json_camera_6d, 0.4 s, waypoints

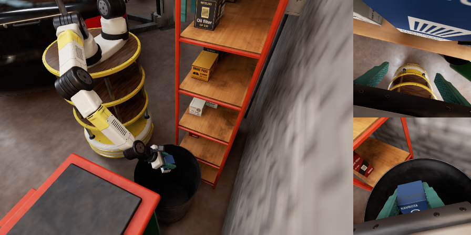R -28 236 1025, 59 36 72, 31 72 -62, 49. L 57 -492 918, 0 66 75, -42 68 -60, 110. Camera 1508, 0 -66 -75
{"right": {"position": [-0.028, 0.236, 1.025], "rotation": [0.741, -0.594, -0.314, 0.312, 0.719, -0.621], "gripper": 0.049}, "left": {"position": [0.057, -0.492, 0.918], "rotation": [0.907, 0.318, -0.276, -0.421, 0.679, -0.602], "gripper": 0.110}}

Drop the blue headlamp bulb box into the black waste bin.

{"right": {"position": [-0.041, 0.294, 1.081], "rotation": [0.789, -0.542, -0.290, 0.262, 0.724, -0.639], "gripper": 0.044}, "left": {"position": [0.057, -0.492, 0.918], "rotation": [0.907, 0.317, -0.276, -0.421, 0.678, -0.602], "gripper": 0.110}}
